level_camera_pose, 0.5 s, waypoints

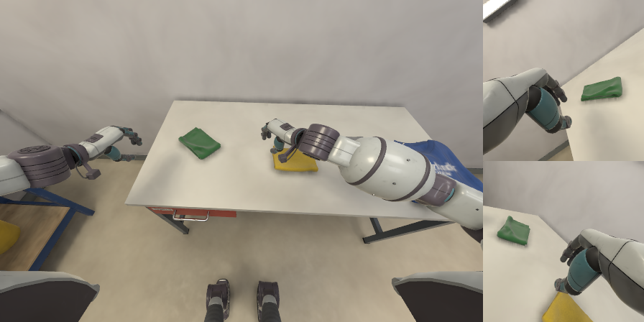R 118 507 449, -13 95 28, -38 -31 87, 45, tips 21 25 153, 30 90 155, 6 91 155. L -420 486 397, 8 93 37, -18 38 -91, 37, tips 21 -29 153, 30 -87 154, 6 -87 155. Base. Head 0 55. Camera 1489, 0 82 57, 100 0 0
R530627362487595528462469587045t500500500i500500500m500500500 L395621349508593537482538409037t500500500i500500500m500500500 B500500500 E500500

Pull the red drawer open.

Rm500501499 Li500501500 B483422507
